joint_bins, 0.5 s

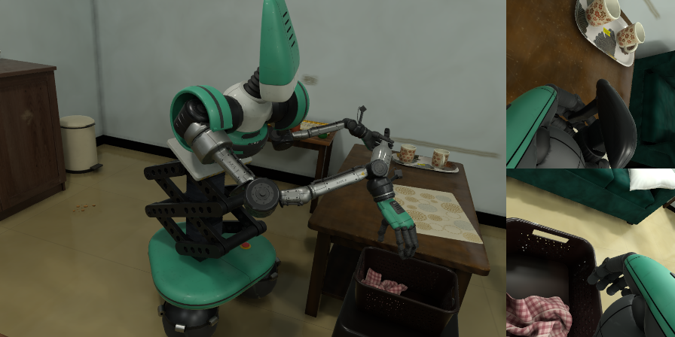R joints 83 0 -55 76 10 -92 62, 689 54 601, -1 0 -100, 98 -20 -1, 73, tips 15 3 124, 21 91 125, 4 91 125, -12 91 122, -28 92 108. L joints -4 31 70 94 53 -44 108, 362 795 660, 96 23 -13, 26 -74 62, 36, tips 14 -18 124, 20 -72 125, 4 -66 125, -12 -66 121, -28 -72 109. Torso joints 13. Base. Camera 955 -939 1183, -58 72 -38, 76 65 8

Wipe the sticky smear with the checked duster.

128 128 128 128 128 128 128 194 128 128 128 128 128 128 128 128 128 128 128 128 128 128 128 135 171 149 32 170 121 89 57 128 128 128 128 128 128 128 128 128 128 128 128 128 128 128 128 128 128 128
